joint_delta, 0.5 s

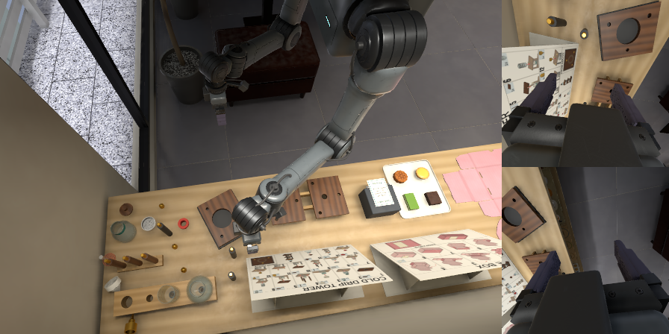R joints 10 -6 -40 99 5 -111 35, 389 32 328, 0 0 -100, 0 -100 0, 94. L joints -1 0 35 106 2 -106 -38, 350 474 286, 0 0 -100, 0 -100 0, 94. Torso joints 682. Base. Camera 378 659 1164, -7 -42 -90, -99 15 0

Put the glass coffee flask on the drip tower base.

R501500501499500499500500 L501500499499500499500500 B627547501
